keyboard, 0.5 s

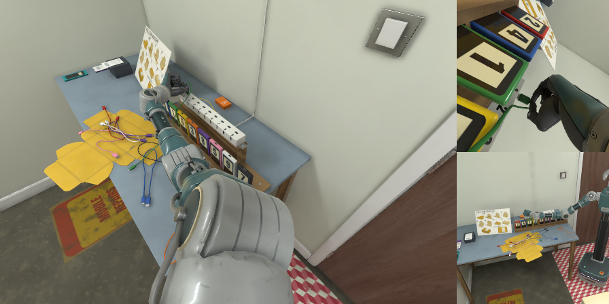R -172 470 803, 81 18 56, -57 -1 82, 0, tips 16 38 107, 19 52 109, 7 46 62, -10 44 56, -23 42 51. Base. Head -85 48. Camera 1471, 0 74 67, 100 0 0

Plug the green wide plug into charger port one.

> d1 f11 s1 index 0 0 -1
